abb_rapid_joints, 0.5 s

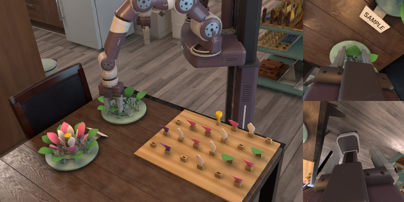R joints -11 7 19 129 0 25 11, 323 -137 211, 0 0 -100, 0 -100 0, 94. L joints 17 41 26 84 -1 29 57, 465 317 85, -1 1 -100, 96 -28 -1, 48. Torso joints 709. Base. Camera 239 1498 872, 5 -84 -54, -100 -1 -7
T_ROB_R: MoveAbsJ [-11.2,7.1,19.1,128.9,-0.1,24.9,11.3], vmax, fine, tool0;
T_ROB_R: g_MoveTo 94.0;
T_ROB_L: MoveAbsJ [17.3,41.2,25.9,84.4,-0.8,28.6,57.1], vmax, fine, tool0;
T_ROB_L: g_MoveTo 47.6;
Set_torso [708.7];
Set_base [0.0,0.0,0.0];

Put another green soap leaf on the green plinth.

T_ROB_L: MoveAbsJ [16.9,42.1,26.1,83.8,-1.9,28.1,58.4], vmax, fine, tool0;
T_ROB_L: g_MoveTo 37.9;
Set_base [0.1,-0.1,0.0];
